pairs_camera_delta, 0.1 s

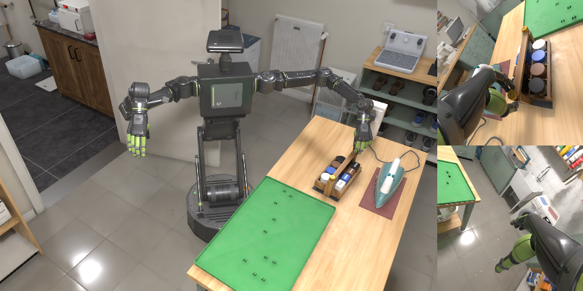R -300 0 1413, -1 77 64, -4 64 -77, 96, tips 15 -12 123, 21 106 124, 4 106 125, -13 107 122, -28 104 102. L 691 15 1746, -1 77 63, 10 -63 77, 31, tips 15 -24 124, 24 -70 126, 6 -70 125, -10 -40 64, -21 -39 58. Base. Camera 1256, 0 -77 -64

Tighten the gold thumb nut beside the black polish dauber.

R: position x=+0 y=+0 z=-1 rotation rx=-0.1 ry=+0.0 rz=+0.0 thumb thumb_x=+0 thumb_y=+0 thumb_z=+0 | L: position x=-1 y=+0 z=-1 rotation rx=-0.4 ry=-8.7 rz=-7.2 grip=-1 thumb thumb_x=+0 thumb_y=-1 thumb_z=+0 index index_x=+0 index_y=+0 index_z=+0 ring ring_x=+0 ring_y=+0 ring_z=+1 little little_x=+0 little_y=-1 little_z=+1 | base forward=+0 left=+0 turn_left=+0.0
